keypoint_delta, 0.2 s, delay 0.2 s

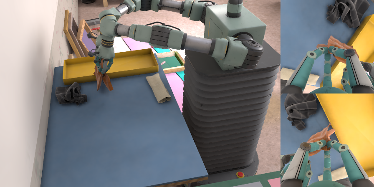R -252 805 1321, -25 97 -4, 73 22 64, 4, tips 0 -12 146, 4 3 147, -11 6 144. L -235 806 1218, -25 97 -4, -91 -22 34, 3, tips 0 13 146, 4 -2 147, -11 -5 146. Base. Camera 961, -3 62 78, 100 5 0

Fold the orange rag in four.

R500500497497498498504500504t500516491i479487483m516491489 L501499498496499502506502498t500484491i477513482m521512486 B500500500
